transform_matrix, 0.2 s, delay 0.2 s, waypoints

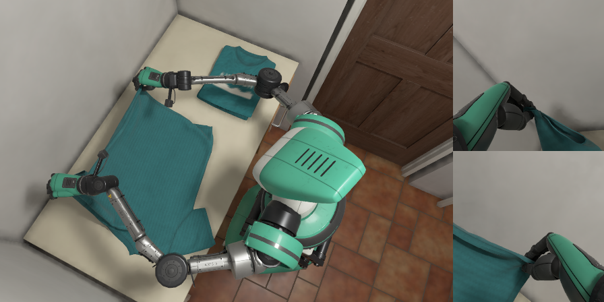R 758 -141 1037, 53 12 -84, 82 17 54, 0, tips 14 42 125, 21 53 126, 6 52 126, -12 47 121, -28 49 110. L 776 331 1096, 51 24 -82, -76 -33 -57, 0, tips 16 -47 122, 23 -55 127, 3 -46 125, -13 -47 122, -28 -49 109. Base. Camera 156 348 2187, 14 -33 -93, -90 -44 2
right matrix: -0.207 0.825 0.526 0.758 0.978 0.168 0.123 -0.141 0.013 0.540 -0.842 1.037; gripper: 0.000; thumb: 0.014 0.042 0.125; index: 0.021 0.053 0.126; middle: 0.006 0.052 0.126; ring: -0.012 0.047 0.121; little: -0.028 0.049 0.110
left matrix: 0.404 -0.756 0.515 0.776 -0.914 -0.326 0.240 0.331 -0.014 -0.568 -0.823 1.096; gripper: 0.000; thumb: 0.016 -0.047 0.122; index: 0.023 -0.055 0.127; middle: 0.003 -0.046 0.125; ring: -0.013 -0.047 0.122; little: -0.028 -0.049 0.109
base: 0.000 0.000 0.000

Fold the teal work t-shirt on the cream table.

right matrix: -0.210 0.832 0.514 0.793 0.978 0.170 0.125 -0.147 0.016 0.528 -0.849 1.000; thumb: 0.021 0.081 0.103; index: 0.019 0.030 0.115; middle: 0.005 0.041 0.120; little: -0.028 0.050 0.110
left matrix: 0.400 -0.755 0.521 0.803 -0.917 -0.322 0.237 0.327 -0.012 -0.572 -0.820 1.063; thumb: 0.020 -0.076 0.105; index: 0.018 -0.027 0.113; middle: 0.005 -0.037 0.120; ring: -0.013 -0.048 0.122
